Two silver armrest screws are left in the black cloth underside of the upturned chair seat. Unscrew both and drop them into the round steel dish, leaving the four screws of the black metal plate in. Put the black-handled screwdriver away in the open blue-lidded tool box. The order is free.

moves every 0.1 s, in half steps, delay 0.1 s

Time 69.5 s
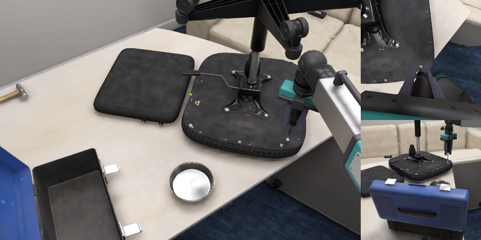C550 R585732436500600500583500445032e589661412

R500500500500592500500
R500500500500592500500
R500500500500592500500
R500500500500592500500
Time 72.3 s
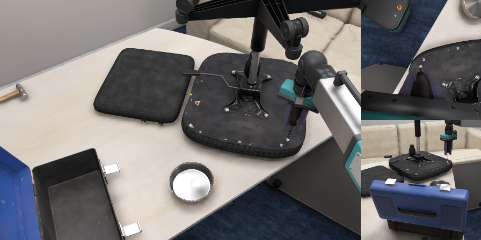C550 R585732437500600500422500563032e589661412

R500500500500592500500
R500500500500592502500
R500500500500592502500
R500500500500592500500
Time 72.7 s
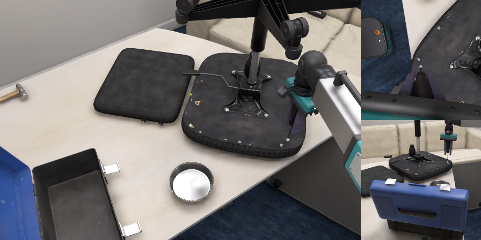C550 R585732437500600500470500596032e590661412

R500500500500592500500
R500500500500586500500
R500502500500554500500
R500504500500520500500
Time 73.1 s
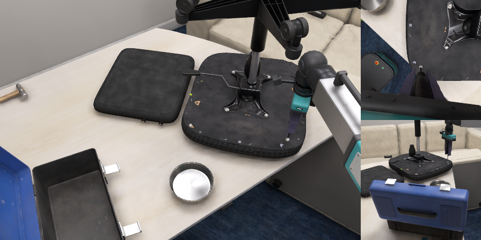C550 R586732437500600500540500592032e590661412

R500504500
hold
hold
hold
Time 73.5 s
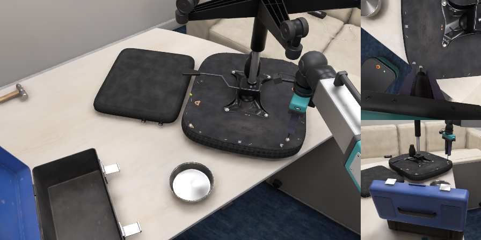C550 R585732437500600500543500590032e590661412

R500504500500462500500
R500504500500424500500
R500504500500406498500
R502504500500404498500
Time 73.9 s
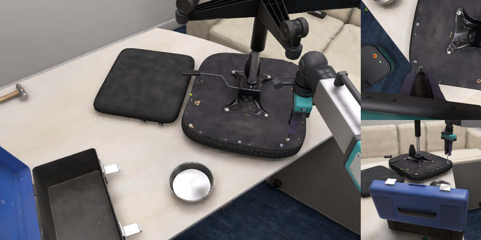C550 R585732437499600500511500599032e590661412

R502504500500404498500
R502504500500406500500
R502504500500406498500
R502504500500404498500
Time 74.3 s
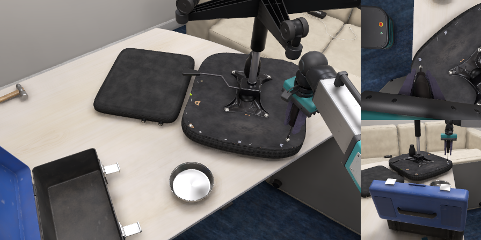C550 R585732436499600500453499588032e590661412

R500504502500404498500
R500504502498404500500
R500504502500406500500
R500504500500406500500
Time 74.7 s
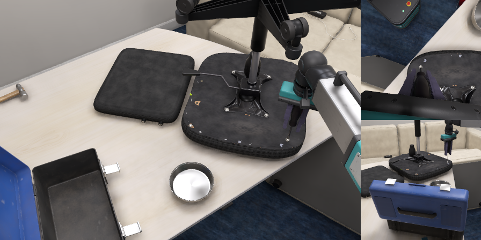C550 R585732437500600500405500531032e590661412

R500504500500404498500
R500504502500404498500
R500504502500404500500
R500504502500404500500
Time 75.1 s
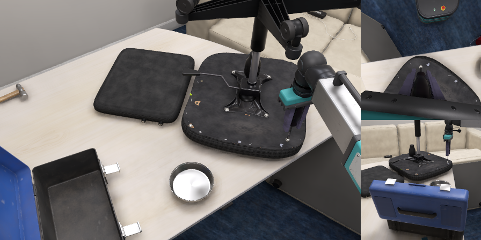C550 R585732437500600500406500465032e589661412

R500504500502406500500
R500504500502406500500
R500504502500404500500
R500504502500404500500
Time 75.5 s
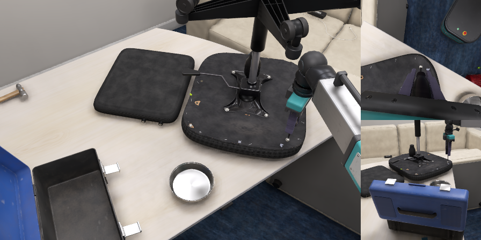C550 R585732436500600500442500419032e590661412

R500504502500404500500
R500504500502404500500
R498504500502404500500
R498504500502406500500
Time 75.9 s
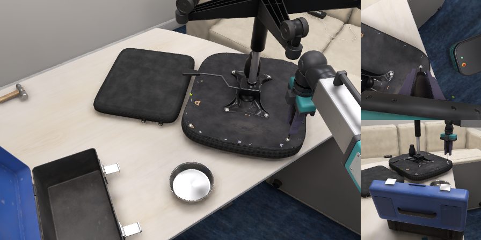C550 R585732436500600500515500401032e589661412

R498504502500406500500
R498504502500404500500
R498504500500404500500
R500504500500404500500
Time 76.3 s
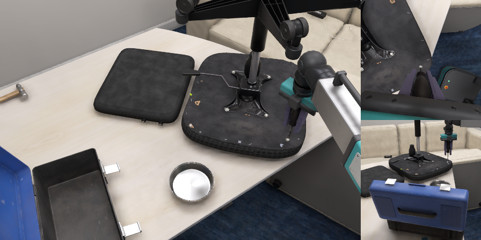C550 R585732437500600500567500426032e589661412

R500504500500404502500
R500502500500412502500
R498500500500446500500
R498496500500488500500
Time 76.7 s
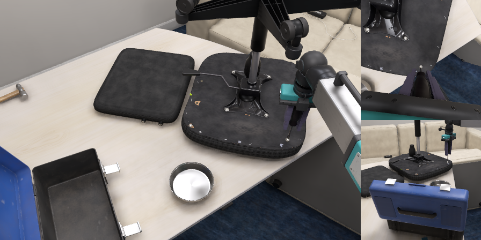C550 R585732436500600500599500488032e590661412

R498496500500536500500
R500498500500572500500
R500498500500590500500
R500500500500592500500
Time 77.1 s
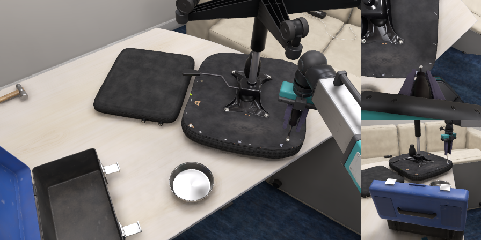C550 R585732436500600500591500458032e589661412

R500500500500592500500
R500500502500592500500
R500498502500592500500
R500500500500590500500
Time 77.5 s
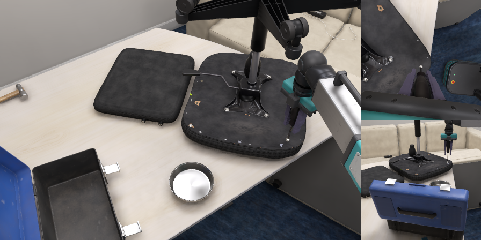C550 R585732437500600500544500410032e589661412

R500500500500590500500
R500500500500592500500
R500500500500592500500
R500500500500592500500
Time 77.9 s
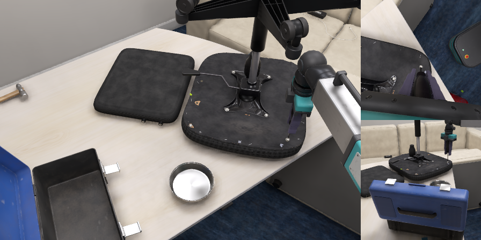C550 R585732437500600500479500402032e589661412

R500500500500592502500
R502498500500592502500
R502498500498592500500
R500500500498592500500
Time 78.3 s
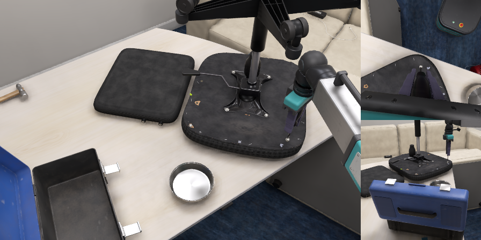C550 R585732437500600500423500436032e590661412

R500500500500592500500
R500500500500592500500
R500500500500588500500
R500502500500558500500
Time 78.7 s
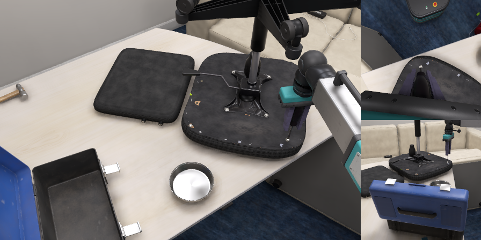C550 R585732437500600500401500490032e589661412

R500504500
R500504500500504500500
hold
hold
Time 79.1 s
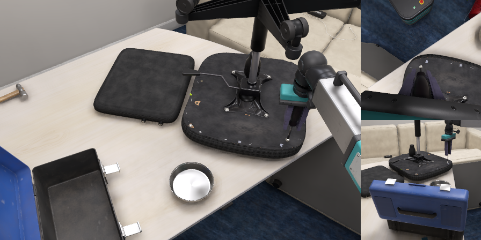C550 R585732437500600500401500516032e589661412

R500504500500462500500
R500504500500424500500
R500504500500408500500
R500504502500408500500
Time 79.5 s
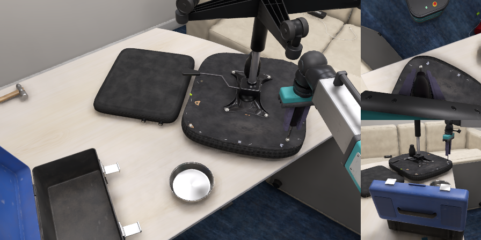C550 R585732437500600500402500482032e589661412

R500504502500408500500
R500504500500408500500
R500504500500408500500
R498504500500408500500
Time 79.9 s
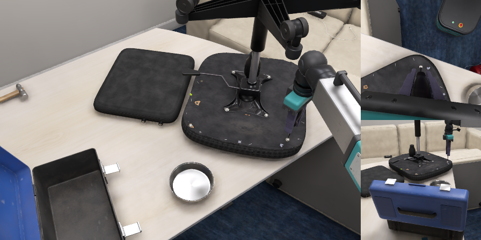C550 R585732437500600500428500430032e590661412

R498504500500408500500
R498504500500408500500
R500504500500408500500
R500504500500408500500
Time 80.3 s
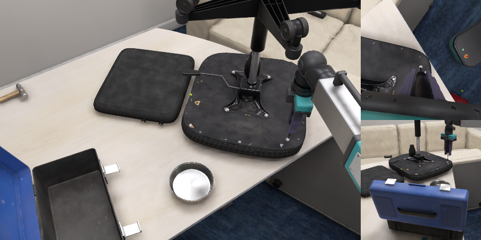C550 R585732437500600500495500400032e589661412

R500504500500408500500
R498504500500408500500
R498504500500408500500
R498504500500408502500
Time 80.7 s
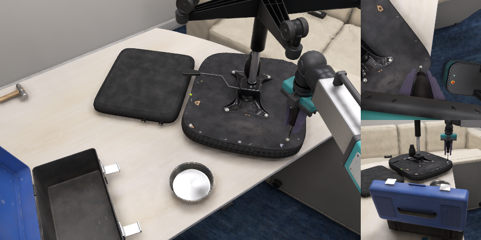C550 R585732437500600500559500419032e589661412

R500504500500408502500
R498504500500408500500
R498504500500410500500
R498500498500438500500
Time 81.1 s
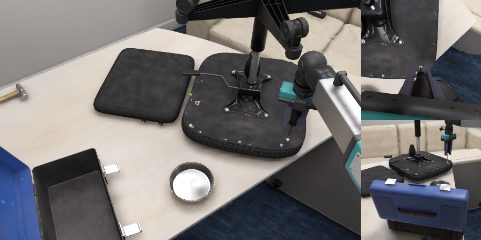C550 R585732437500600500594500465032e589661412

R500496498
R500496500500524502500
R500496500500566500500
R500498500498586500500
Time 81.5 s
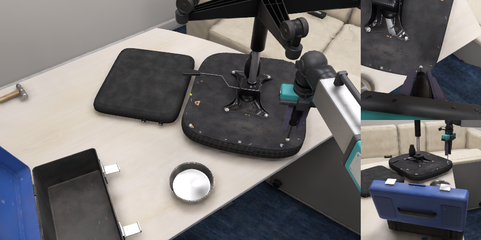C550 R585732436500600500598501478032e590661412

R500498500498590500500
R500500502500590500500
R500500502500590500500
R500500500500590500500
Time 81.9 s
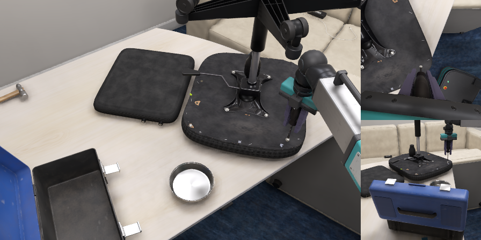C550 R585732437500600500564500423032e589661412

R500500500500592500500
R500500500500592500500
R500500500500590500500
R500498500500590500500
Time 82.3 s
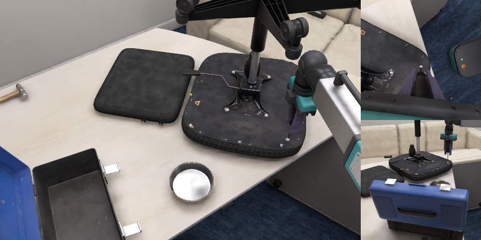C550 R585732437500600500503500400032e590661412

R500498500500590500500
R500500500498590500500
R500500500498590500500
R500500500500592500500
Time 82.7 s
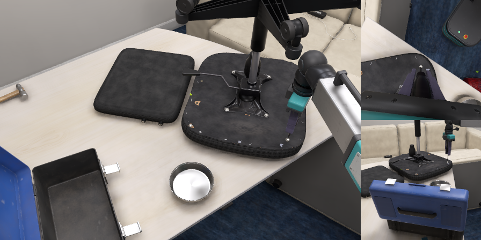C550 R585732437500600500441500419032e589661412

R500500500500592500500
R500500500500590500500
R500500500500590500500
R500500500500590500500
